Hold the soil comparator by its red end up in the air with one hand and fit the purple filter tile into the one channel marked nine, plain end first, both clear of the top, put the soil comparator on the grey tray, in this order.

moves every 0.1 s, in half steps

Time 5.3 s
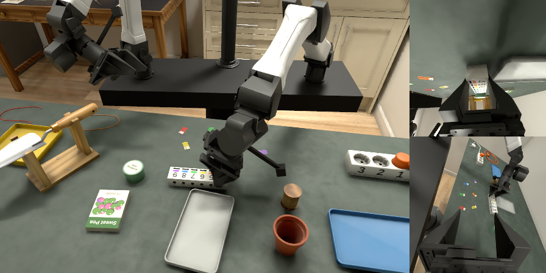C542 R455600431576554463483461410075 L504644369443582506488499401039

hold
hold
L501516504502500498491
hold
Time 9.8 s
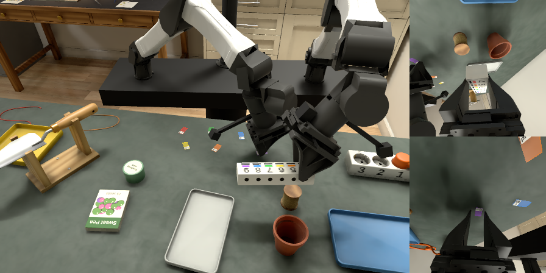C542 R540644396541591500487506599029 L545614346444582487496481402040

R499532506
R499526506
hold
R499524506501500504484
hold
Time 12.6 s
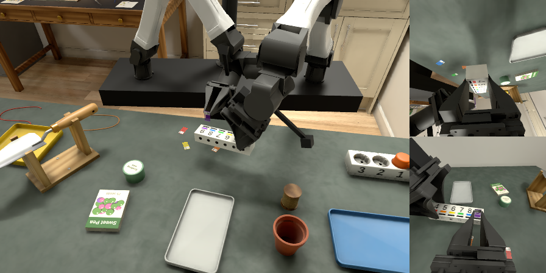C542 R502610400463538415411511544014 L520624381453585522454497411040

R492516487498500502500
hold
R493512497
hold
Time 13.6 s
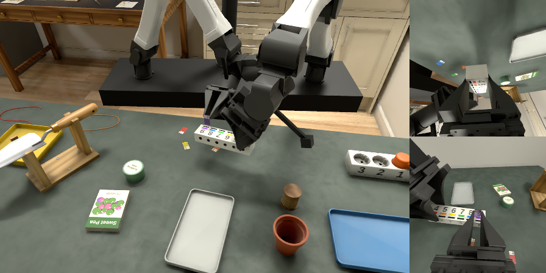C542 R501611398464537415411513544014 L520624381453585522454497411040

R496498511483504484500
R494494511478504477500
R496496511480504475500
R496496511483502478500
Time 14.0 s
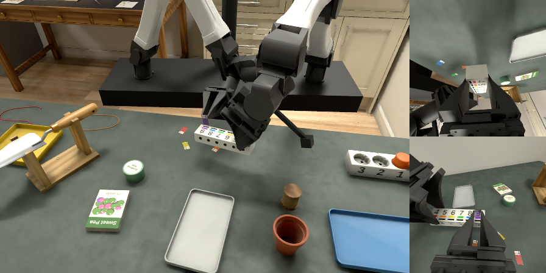C542 R500611400465533412414525544014 L520624381453585522454497411040

R497492507487502482500
R496490503490502487500
R498490502
hold
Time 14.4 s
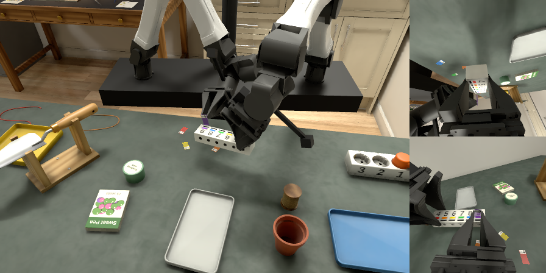C542 R500611400466531411416533543014 L520624381453585522454497411040

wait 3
R501506504498500498500
R503518504502498498500
R503520504
R503520504
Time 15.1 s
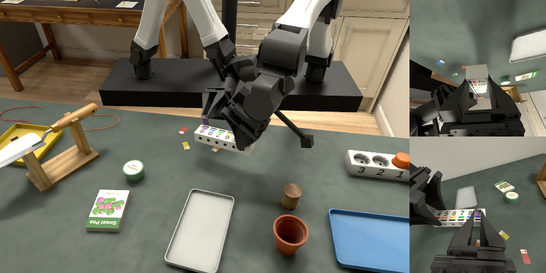C542 R500612400467532411416534543014 L520624381453585522454497411040

hold
hold
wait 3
R499512506503498506500
R497512509501500508500 L491480507
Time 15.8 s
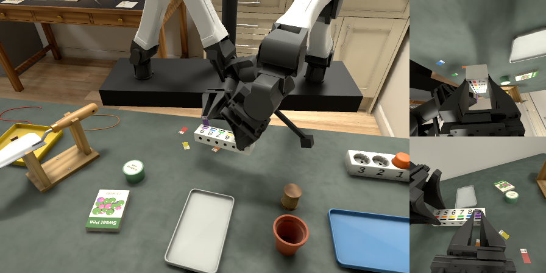C542 R500613400467532411416533543014 L520624381453585522454497411040

R499514508
R499514506499500504500
R501512504
L491478505
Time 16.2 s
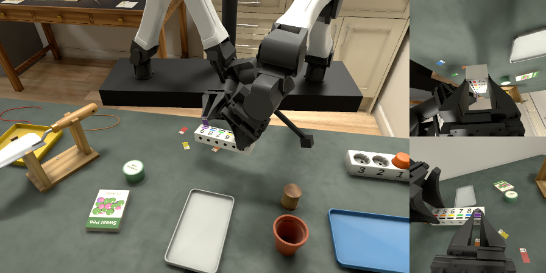C542 R500614401466531411416533543014 L520624381453585522454498411040

hold
R501510504500498502500
hold
hold
R501506504502498502500
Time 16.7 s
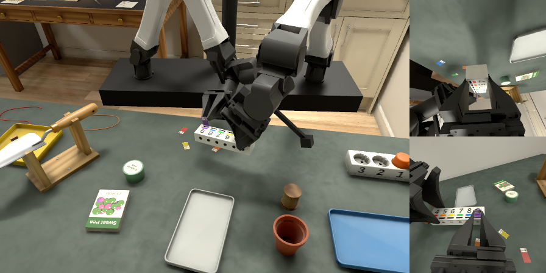C542 R500614401467531411416534543014 L520624381453585522454498411040

R501504504504496499500
R501508504509494507500
R502512502512496512500
R504508501511498519500
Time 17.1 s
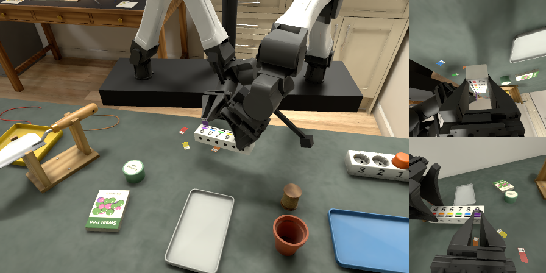C542 R500615401467532411414529543014 L520624381453585522454498411040

R504504501512500524500
R506504499512500526500
R508506499512500524500
R508510499
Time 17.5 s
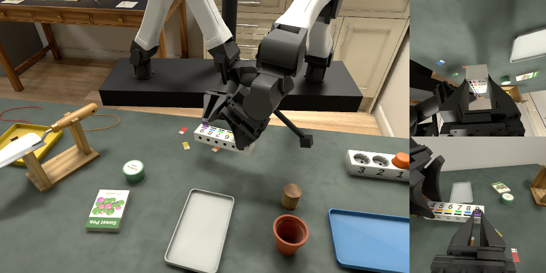C542 R501615401463534414412515544014 L520624381453585522454498411040

R508512497501500508500
R508512499
R510508498
hold
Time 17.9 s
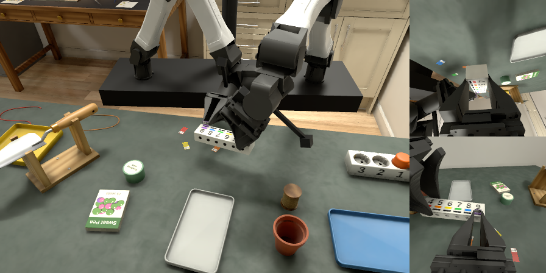C542 R501617400462534414411513544014 L520624381453585522454498411040

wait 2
R506508501502500500500
R504516501504502501500
R500518498
R495518497504502501500
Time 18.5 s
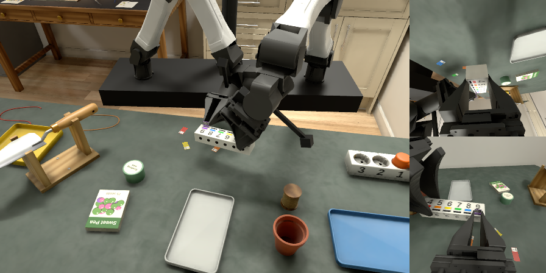C542 R501617400461534414412513545014 L520624381453586522454498411040

R497518496504502501500
R498518498
hold
hold
R498516498506500501511
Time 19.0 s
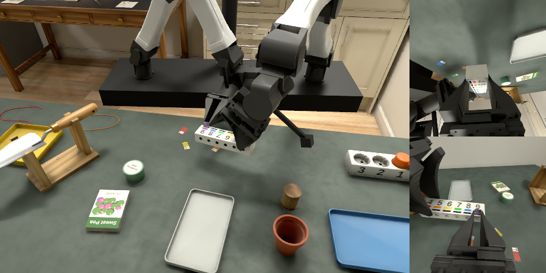C542 R501618400461534415412513546014 L520624381454586522454498411040

hold
hold
hold
R501502506502500502500
R509476517498500498500
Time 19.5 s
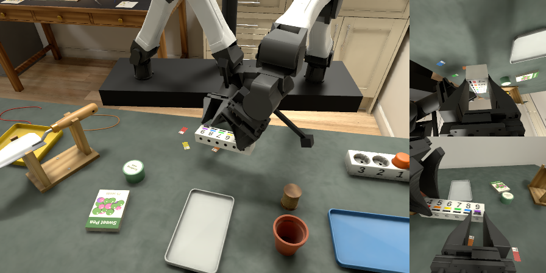C542 R501618400461534414412513546025 L520624381454586522454498411040

R504450528495500497500
R499426535493498493500
R485410537490498485500 L488482500499496506500
R471402533489498479500 L486492486498486500500
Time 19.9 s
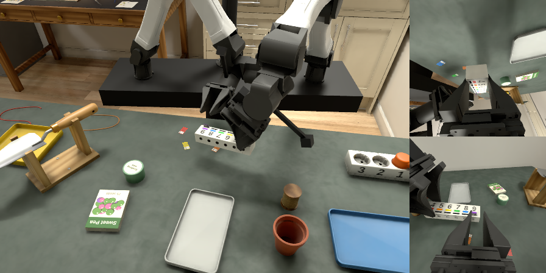C542 R501609405462533414412516545025 L520624381454586522454498411040

R460416528489500481500 L483500468495468495500
R463438522492500487500 L480506450494448487500
R472462516495500493500 L472514435492426485500
R483476511495500495500 L465518427492410485500
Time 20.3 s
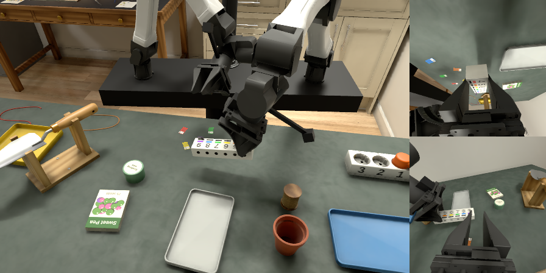C542 R495598408465533412414526544025 L519625375457590508479498402040

R491484507 L458518421491398491500
L449510421488394500500
L442502422483394511500
L434496425481394519500
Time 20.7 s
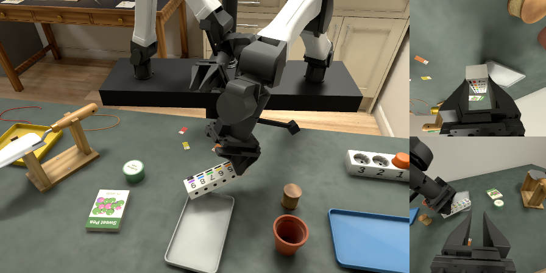C542 R495597409465533412415528544025 L514629363466592480539494408040

R497492505 L428490428480398527500
L427486430479404534500
L432490436479420534500
L440504440482440529500
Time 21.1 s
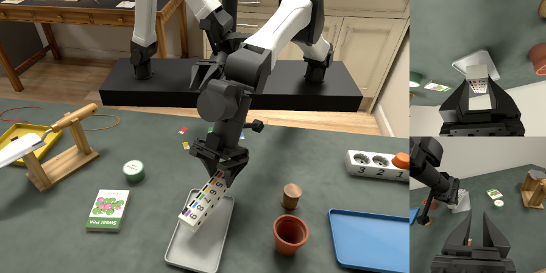C542 R495597409465533412415528544025 L504629353473585454583496444040

L452512453485462522500
L466514465
L476506477
L479496481
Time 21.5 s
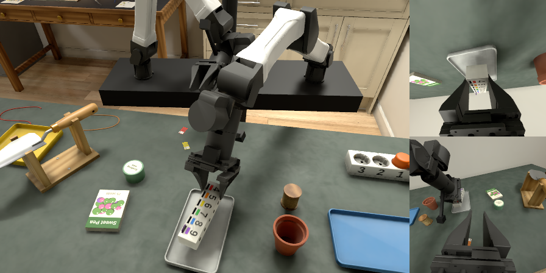C542 R495597409465533412415528544025 L500634349476582448591500459040

hold
L481486483
hold
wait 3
L483502484491498505500
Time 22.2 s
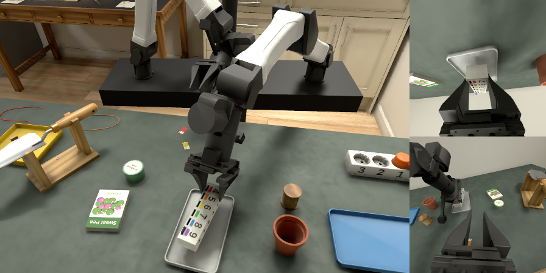C542 R495597409465533412415528544025 L500635349476581447591500459040

L485520484490496503500
L485534484
L488542488
L491538491494498501500
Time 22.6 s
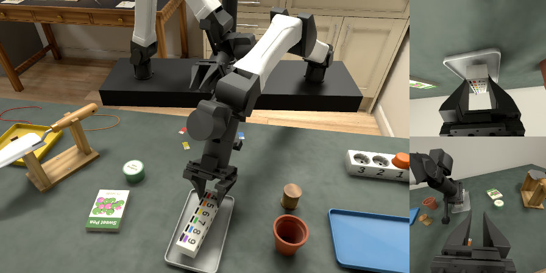C542 R495597409465533412415528544025 L499639347476580445591500460040

L491530493
L491520493
L491512493
hold
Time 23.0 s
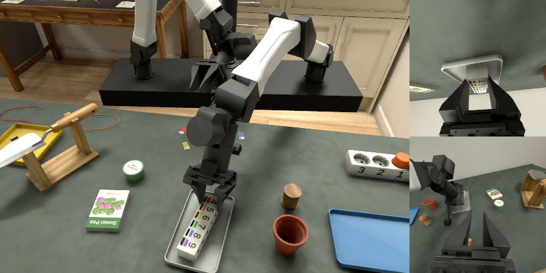C542 R495597409465533412415528544025 L499642347476579444592499460040

hold
hold
L493506497498500502514
hold
hold
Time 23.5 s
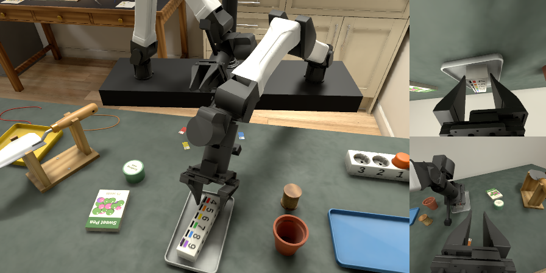C542 R495597409465533412415528544025 L499642347476579444592499460054

hold
L494502499
L492482503
L493456507
L496426513
L498396514
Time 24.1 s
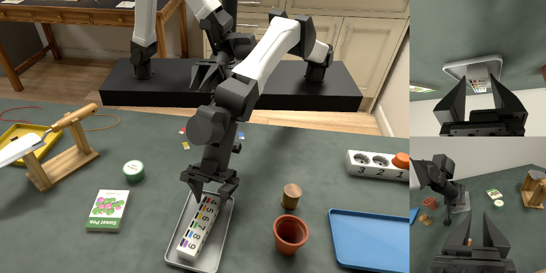C542 R495597409465533412415528544025 L499640348477580445592499460054

L495374509
L493366507
L495380509494498503500
L502400514498498500500
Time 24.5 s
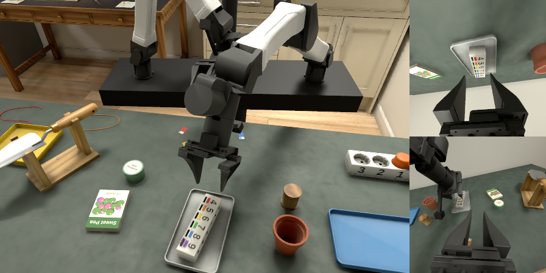C542 R495597409465533412415528544025 L499624350476580445592499460054

L506422513
L505442509
L503462510
L501472508
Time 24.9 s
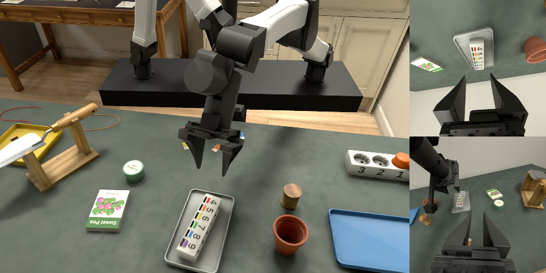C542 R495597409465533412415528544025 L500616352477580445592499460054

hold
hold
L496474501
hold
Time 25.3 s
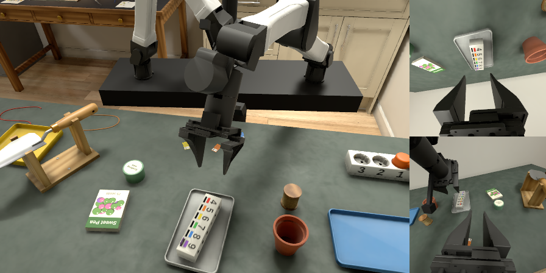C542 R495597409465533412415528544025 L501615352477581446592499460054

hold
hold
hold
hold
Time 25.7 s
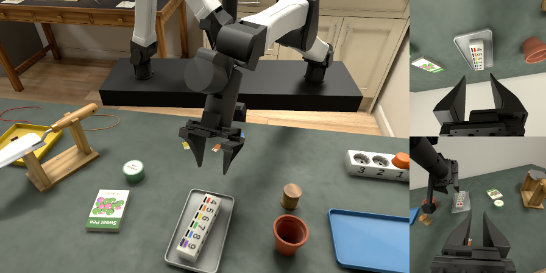C542 R495597409465533412415528544025 L501615352477581446592499460054

hold
hold
hold
hold
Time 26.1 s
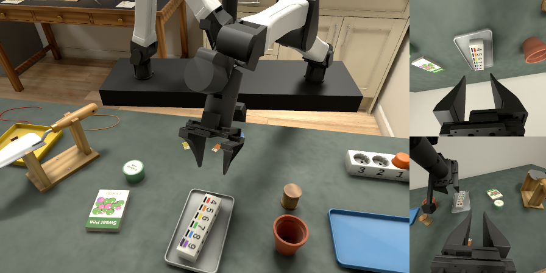C542 R495597409465533412415528544025 L501615352477581446592499460054

done
